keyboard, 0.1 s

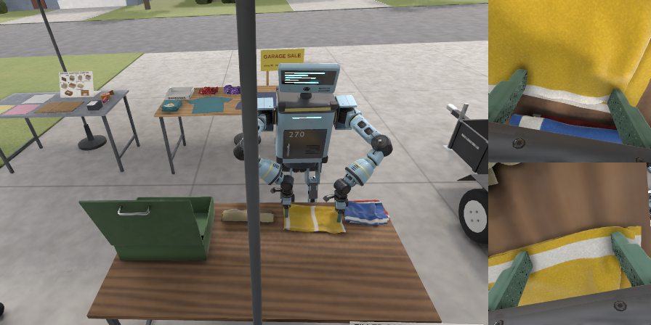R 198 1250 1323, 1 100 1, 12 -1 99, 86. L 493 1250 1271, 1 100 1, 14 -1 99, 88. Base. Camera 1265, -3 56 83, 100 5 0

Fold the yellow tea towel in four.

R> w1
